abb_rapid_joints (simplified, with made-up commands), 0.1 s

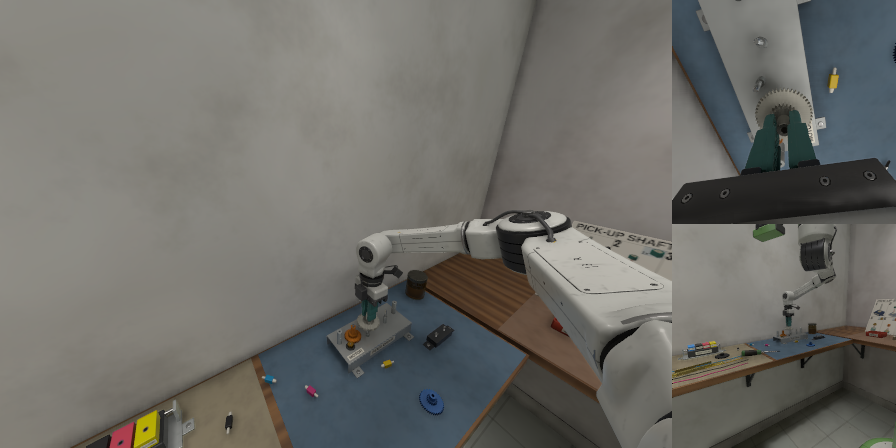R joints 85 90 -112 76 -85 69 106, 704 -390 1010, 0 0 -100, -90 43 0, 15. Torso joints 567. Base. Camera 493 117 1527, 51 -78 -37, -84 -55 0
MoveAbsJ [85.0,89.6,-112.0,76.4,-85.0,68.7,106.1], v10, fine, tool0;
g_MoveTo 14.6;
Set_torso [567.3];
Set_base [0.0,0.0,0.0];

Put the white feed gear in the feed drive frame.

MoveAbsJ [84.8,88.8,-112.6,76.0,-85.5,68.0,106.2], v50, fine, tool0;
g_MoveTo 0.3;
